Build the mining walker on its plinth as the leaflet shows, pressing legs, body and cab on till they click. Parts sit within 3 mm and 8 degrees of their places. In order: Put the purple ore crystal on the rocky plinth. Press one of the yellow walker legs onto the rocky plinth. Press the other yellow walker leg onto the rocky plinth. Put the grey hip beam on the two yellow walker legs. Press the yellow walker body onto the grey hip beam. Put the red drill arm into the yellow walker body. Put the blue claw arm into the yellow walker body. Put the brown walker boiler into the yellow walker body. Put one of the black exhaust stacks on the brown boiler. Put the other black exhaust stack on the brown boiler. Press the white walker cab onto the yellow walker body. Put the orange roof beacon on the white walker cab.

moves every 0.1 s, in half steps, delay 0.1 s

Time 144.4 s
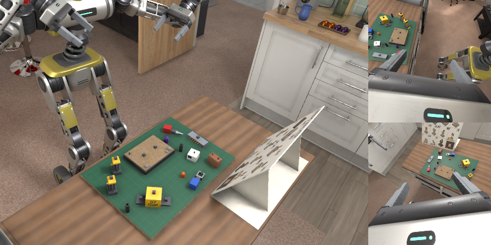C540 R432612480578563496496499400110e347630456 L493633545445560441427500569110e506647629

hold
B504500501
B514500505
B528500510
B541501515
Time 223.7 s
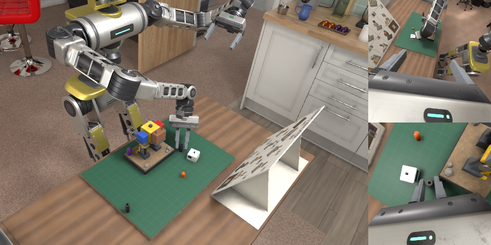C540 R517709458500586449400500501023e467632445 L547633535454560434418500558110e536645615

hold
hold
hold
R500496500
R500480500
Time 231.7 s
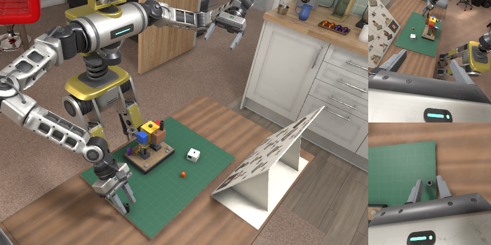C540 R476708388545585474449500414036e389628417 L547633535454560434418500558110e536645615

hold
hold
R500500500
hold
R500500500500500500464
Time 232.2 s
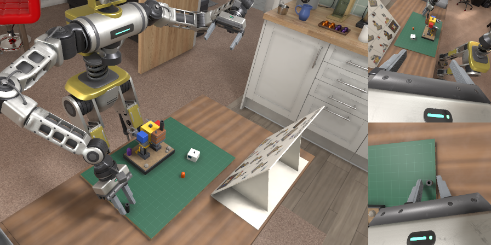C540 R476709388545585474449500414036e389628417 L547633535454560434418500558110e536645615

hold
hold
hold
R500496500
R500478500
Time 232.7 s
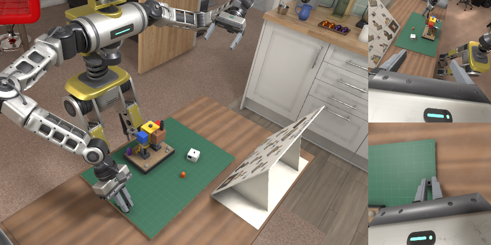C540 R476709388545585474449500414012e389628417 L547633535454560434418500558110e536645615

R502454500
R502430502500498500500
R502410504
R502398510500494500500
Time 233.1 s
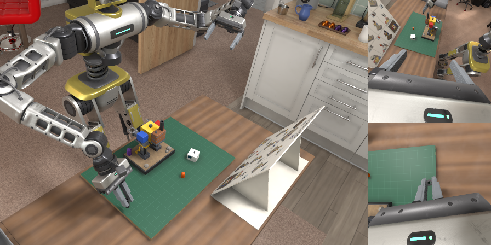C540 R476700388545585474450500414012e386626418 L547633535454560434418500558110e536645615

R506392518500490500500e482476508
R512394532500482500500e488474506
R518400550500472500500
R524416568502462500500
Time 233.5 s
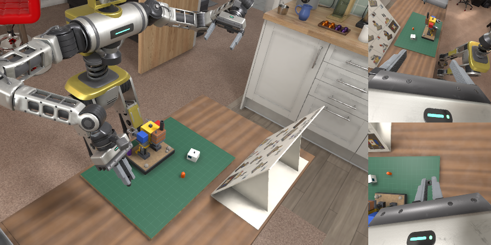C540 R478676392547585477457500410012e382621420 L547633535454559434418500558110e536644615

R528430582502454502500
R532448592500450500500
R534462596500448500500
R532474596500446500500
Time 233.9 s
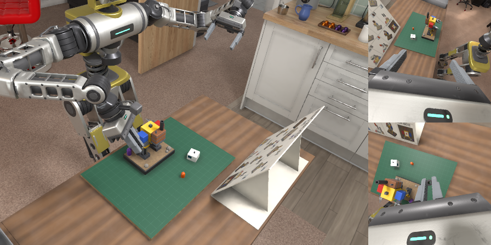C540 R483661410552585494488500401012e383618419 L547633535454560434418500558110e536644615

R530484594500446500500e536484492
R530494592502450500500e538484492
R528504586502452500500e544488492
R522524570500460500500
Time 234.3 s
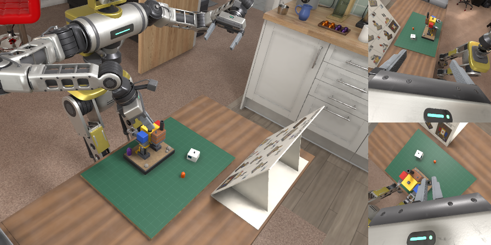C540 R490657430550586514528500404012e391614417 L547633535454560434418500558110e536645615

R514538552500470498500
R508538528500484498500
R504530510
R500520502
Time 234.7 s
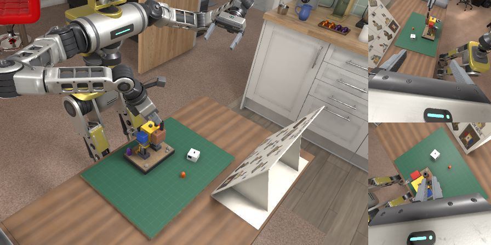C540 R494663442546585525549500413012e397615416 L547633535454560434418500558110e536645615

hold
hold
R500502498
hold
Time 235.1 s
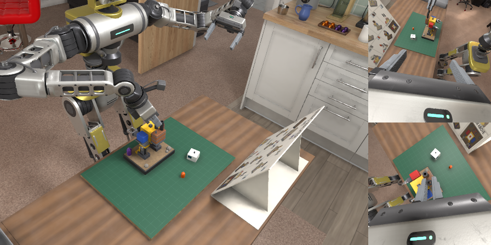C540 R494666443546585525549500413012e398616416 L547633535454560434418500558110e536645615

R500500500
R500500500
R500506500500500502500
R498512498
R498512498
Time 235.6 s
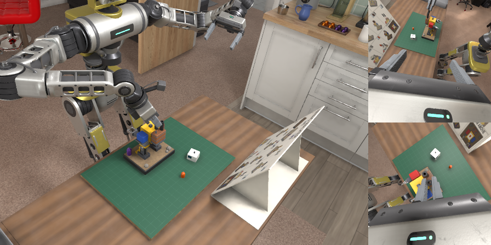C540 R494666442545585525549500413012e398616416 L547633535454560434418500558110e536645615

R500510500
R500510500
R500510500
R500506500
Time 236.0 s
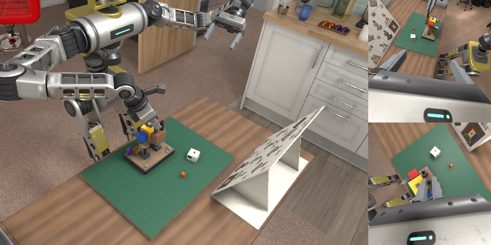C540 R493669442545586525549500413012e398617416 L547633535454560434418500558110e536645615

hold
hold
R500506500
R502512500
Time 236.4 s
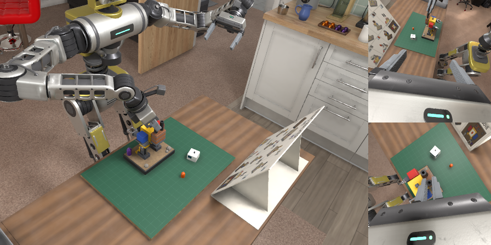C540 R493670442545586525549500413012e398617416 L547633535454560434418500558110e536645615

R502510500
R500504500
hold
hold
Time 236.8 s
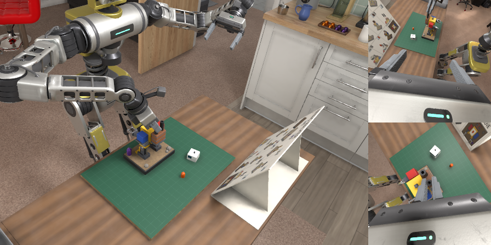C540 R494671442545586525549500413012e398618416 L547633535454560434418500558110e536645615

R500502500500500500540
R500502500500500500540
R500500500500500500530
hold
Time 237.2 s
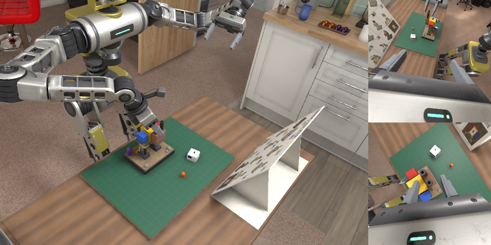C540 R494672442545586525549500413057e398618416 L547633535454560434418500558110e536645615

R500494500
R502476500
R504458502500502500500
R518446504500512502500
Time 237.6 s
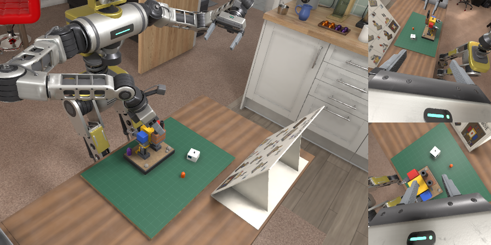C540 R494668442545586525549500413060e398617416 L547633535454560434418500558110e536645615

R536446508498526506500
R554476512496540508500e568458504
R566512514496548510500
R570534516498552510500
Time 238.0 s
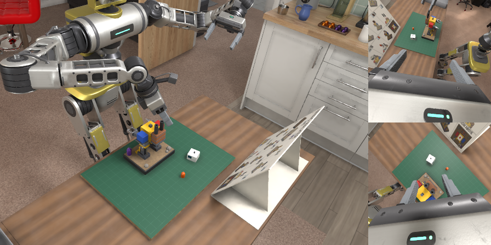C540 R503661444545588513528500404060e406611416 L547633535454560434418500558110e536645615

R570546516500552510500
R568556518500552510500
R566564518500554510500
R564576516502552508500
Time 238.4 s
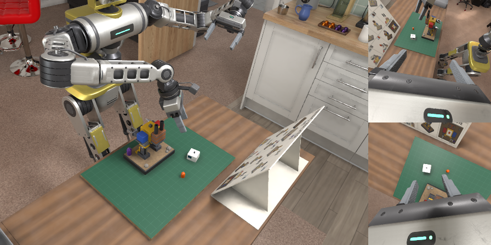C540 R518671448540592496489500401060e429607420 L547633535454560434418500558110e536645615

R558586516502546508500
R542588512502534506500e574536536
R526584506500520504500
R510568502500510500500
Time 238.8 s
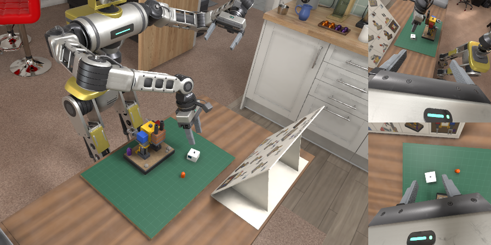C540 R529690451531594486460500408060e449614429 L547633535454560434418500558110e536644615

R502548500
R500526500
R500510500
R500504500
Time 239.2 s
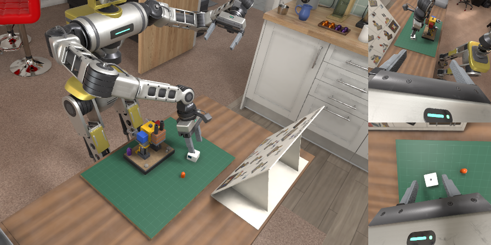C540 R530699452531594485458500409060e453619430 L547633535454560434418500558110e536644615

hold
hold
hold
R498512500
R498526498502500502500
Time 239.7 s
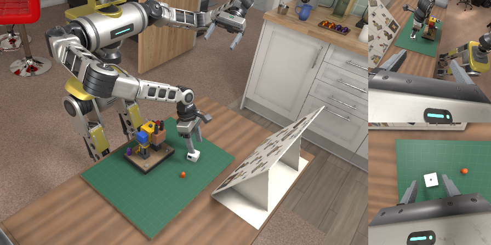C540 R530699451531594485458500409060e453620430 L547633535454560434418500558110e536644615

R500538498
R500544500500500500500
R500540500
R500532500
